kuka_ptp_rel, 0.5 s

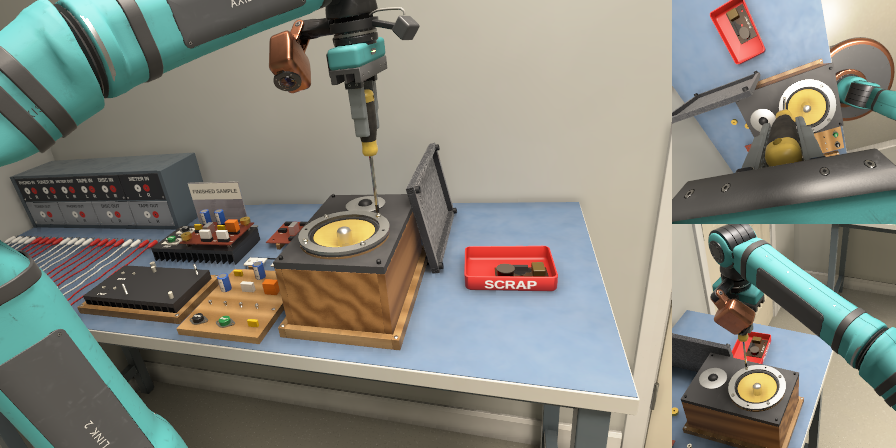R joints 28 -14 95 0 99 -112, 443 -203 312, 1 0 -100, -99 10 -1, 33. Camera -232 -413 476, 84 36 -42, 33 -93 -15

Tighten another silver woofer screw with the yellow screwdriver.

PTP_REL {A1 0.11, A2 -0.11, A3 0.82, A4 0.14, A5 -0.64, A6 -9.51}
GRIP(22.7)
